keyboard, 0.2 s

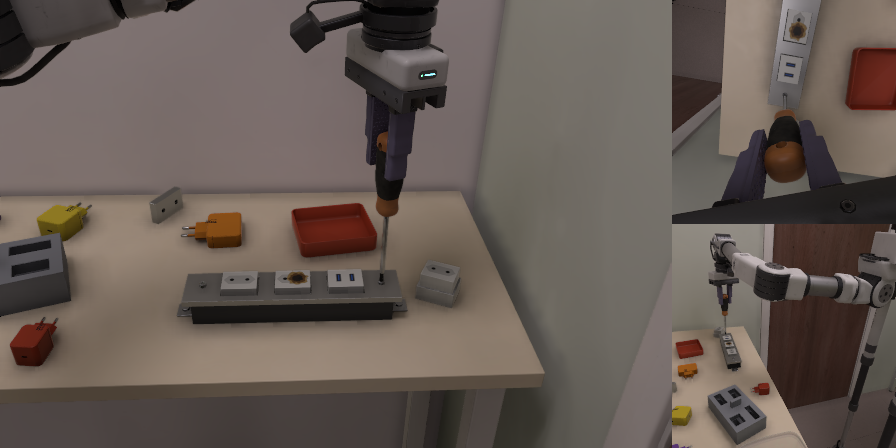R 56 279 575, -1 100 0, -44 -1 90, 28. Base. Camera 474, 1 53 85, 100 -2 0

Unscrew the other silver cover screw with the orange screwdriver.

> d1 s1 q22 l1 x10
